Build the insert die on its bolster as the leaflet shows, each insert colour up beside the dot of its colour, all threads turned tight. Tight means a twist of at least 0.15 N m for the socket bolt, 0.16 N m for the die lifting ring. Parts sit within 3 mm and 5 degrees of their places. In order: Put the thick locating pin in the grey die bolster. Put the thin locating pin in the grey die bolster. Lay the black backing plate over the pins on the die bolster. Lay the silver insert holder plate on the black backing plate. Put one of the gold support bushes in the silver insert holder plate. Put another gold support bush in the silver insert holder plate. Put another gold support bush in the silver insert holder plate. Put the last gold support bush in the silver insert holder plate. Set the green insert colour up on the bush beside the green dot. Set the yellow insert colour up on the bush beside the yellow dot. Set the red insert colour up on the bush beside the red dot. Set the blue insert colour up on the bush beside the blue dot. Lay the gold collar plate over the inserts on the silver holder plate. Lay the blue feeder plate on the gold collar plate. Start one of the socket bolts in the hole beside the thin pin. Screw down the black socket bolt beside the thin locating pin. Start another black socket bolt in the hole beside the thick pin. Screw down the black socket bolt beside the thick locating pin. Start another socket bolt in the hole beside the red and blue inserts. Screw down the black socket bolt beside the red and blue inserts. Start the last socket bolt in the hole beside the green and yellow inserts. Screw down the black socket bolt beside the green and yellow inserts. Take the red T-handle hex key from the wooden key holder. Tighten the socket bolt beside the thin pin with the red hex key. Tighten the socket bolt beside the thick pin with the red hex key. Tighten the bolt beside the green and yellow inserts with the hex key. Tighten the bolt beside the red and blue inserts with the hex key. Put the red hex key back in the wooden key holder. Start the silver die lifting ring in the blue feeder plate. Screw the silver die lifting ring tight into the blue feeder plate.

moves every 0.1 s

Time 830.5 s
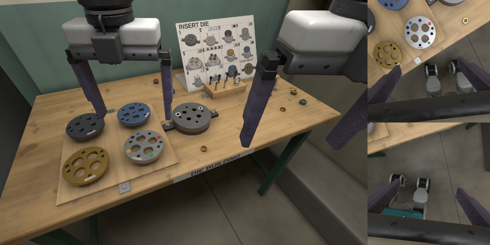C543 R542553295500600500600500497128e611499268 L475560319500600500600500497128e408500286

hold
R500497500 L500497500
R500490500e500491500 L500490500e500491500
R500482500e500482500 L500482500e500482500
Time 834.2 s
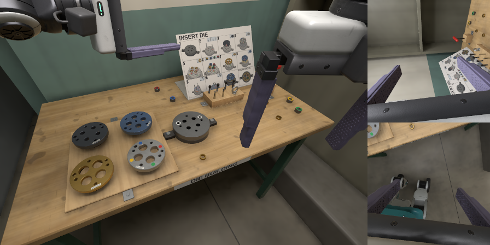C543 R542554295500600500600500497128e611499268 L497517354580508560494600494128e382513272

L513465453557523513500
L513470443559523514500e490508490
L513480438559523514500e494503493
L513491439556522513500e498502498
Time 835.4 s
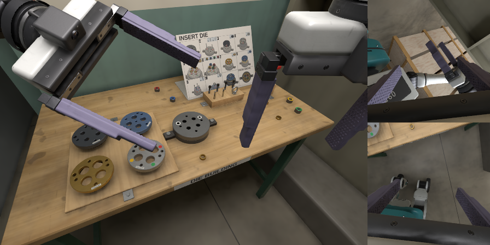C543 R542554295500600500600500497128e611499268 L497538298587542474545453576128e379518270

L465553500529519521500e503499503
L461549506527518521500e503499503
L458543511524517521500e503498503
L456538515521516521500e503498503
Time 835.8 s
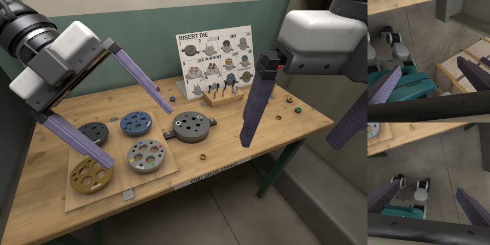C543 R542553295500600500600500497128e611499268 L482556300565572475574448543128e379518270

L456532518518514521500e503498503
L456526520516512520500e503499503
L457520520514511519500e502498502
L459515519512510518500e502498502
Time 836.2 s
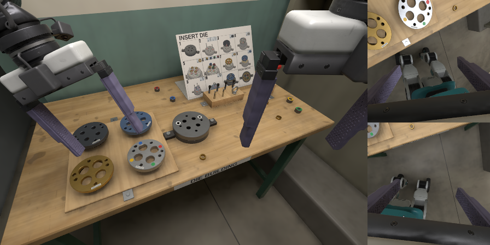C543 R542553295500600500600500497128e611499268 L460569309533593487594469513128e380518271

L462510518510508517500e502498502
L466506517508506515500e502499502
L470504514507505513500e502500502
L474502512505504512500e501501502
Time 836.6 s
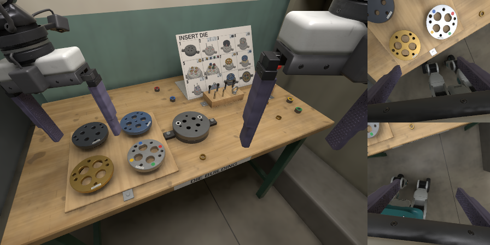C543 R542554295500600500600500497128e611499268 L445571316511599496599489501128e381517272

L478501510504504510500
L483500508503503508500
L488499505502501505500
L493499503501501503500
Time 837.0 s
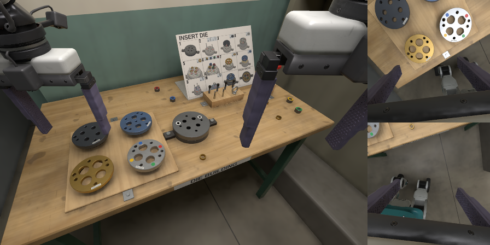C543 R542554295500600500600500497128e611499268 L439571319501600499600499498128e381517272

L496500501
L499500500501500501500
hold
hold
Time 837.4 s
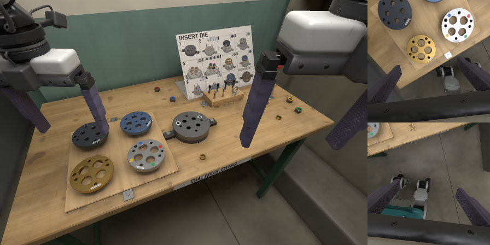C543 R542554295500600500600500497128e611499268 L438571319500600500600500497128e381517272

hold
B500500494
B500500481
L501500500 B500500465
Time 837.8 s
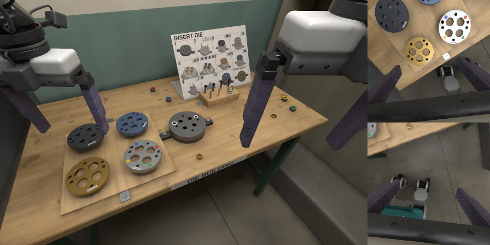C543 R542553295500600500600500497128e610499269 L438571319500600500600500497128e380517270

L502500500 B500500450
R501500500 B500500440
R501500499 L501500500 B500500434
B500500433
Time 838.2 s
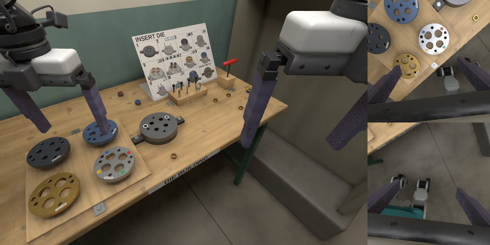C543 R542554295500600500600500497128e609499271 L438571319500600500600500497128e380517269

B500500436
B500500445
B500500457
B500500473
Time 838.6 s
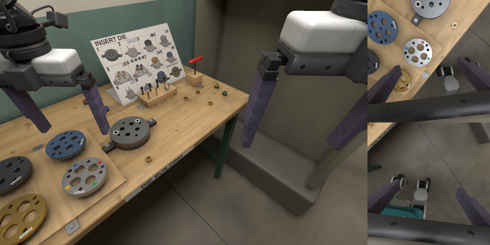C543 R542554295500600500600500497128e610499269 L438571319500600500600500497128e380517271

L499500500 B501500489
R499500501 L498500500 B507500499
B518500501
B531500500
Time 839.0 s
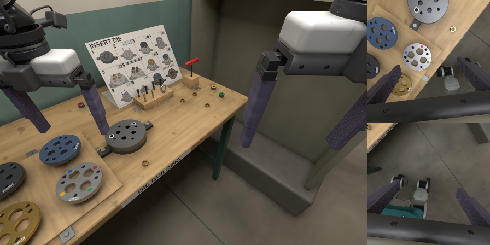C543 R542553296500600500600500497128e611499267 L438571319500600501600500497128e381517271

R500501503 B543500500
B553500500
L500501501 B559500500
B562500500
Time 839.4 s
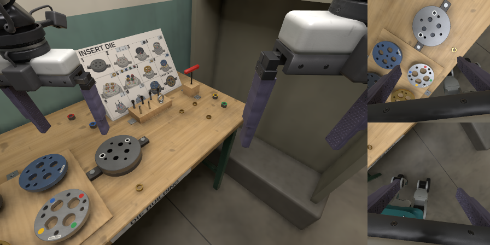C543 R542553295500600500600500497128e611499264 L438571319500600500600500497128e381517269

B562500500
B560500500
B555500500
B547500500
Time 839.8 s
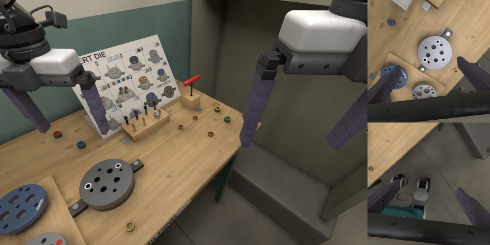C543 R542554295500600500600500497128e611499265 L438571319500600500600500497128e381517269

B536500500
B524500500
B512500500
B502500504
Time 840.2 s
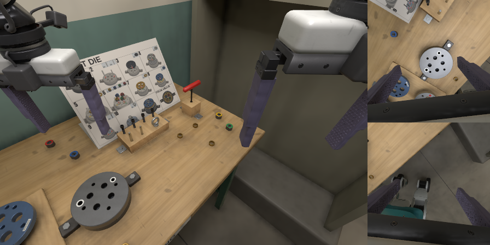C543 R542554295500600500600500497128e611499267 L438571319500600500600500497128e381517272

B499500514
B499500527
L499501500 B500500539
B500500550
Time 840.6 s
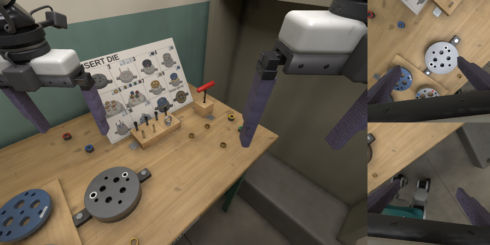C543 R542554295500600500600500497128e612499265 L438571319500600500600500497128e382517274

R499500500 L499500499 B501500559
B501500567
L499500500 B500500572
B500500575
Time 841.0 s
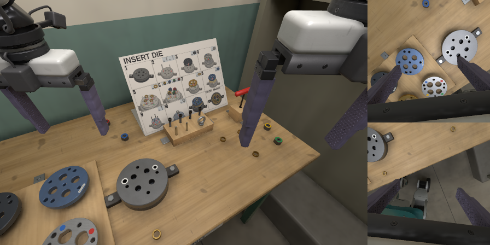C543 R542554295500600500600500497128e612499265 L438571319500600500600500497128e382517275

B500500575
B500500574
B500500570
B500500565
